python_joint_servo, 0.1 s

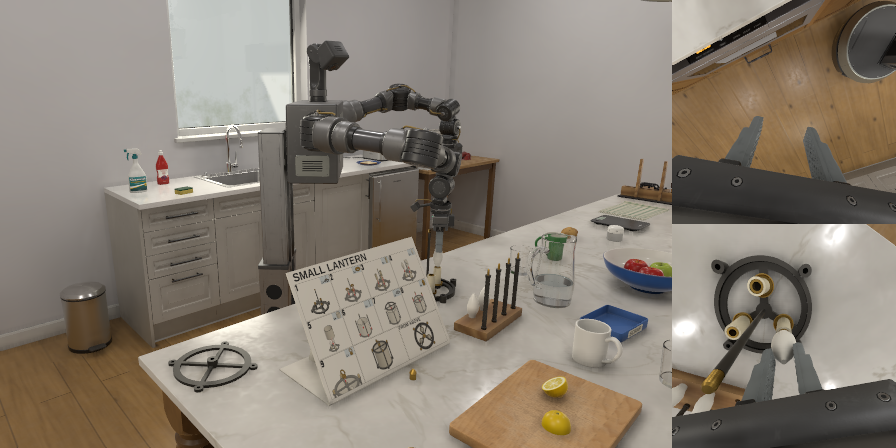R joints 88 39 -106 109 -74 -8 165, 474 -267 143, 1 0 -100, 10 100 0, 23. L joints 109 39 -121 78 -75 18 -135, 589 402 271, 0 0 -100, -99 -12 0, 50. Torso joints 931. Base. Camera 239 -1911 683, -6 96 -27, 100 6 0
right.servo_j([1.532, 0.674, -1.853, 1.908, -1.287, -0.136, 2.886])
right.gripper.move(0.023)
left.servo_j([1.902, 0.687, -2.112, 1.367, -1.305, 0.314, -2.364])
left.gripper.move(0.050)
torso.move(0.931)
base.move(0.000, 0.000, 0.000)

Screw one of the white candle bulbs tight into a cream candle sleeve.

right.servo_j([1.532, 0.679, -1.852, 1.914, -1.288, -0.137, 2.895])
right.gripper.move(0.015)
left.servo_j([1.905, 0.688, -2.111, 1.372, -1.306, 0.313, -2.361])
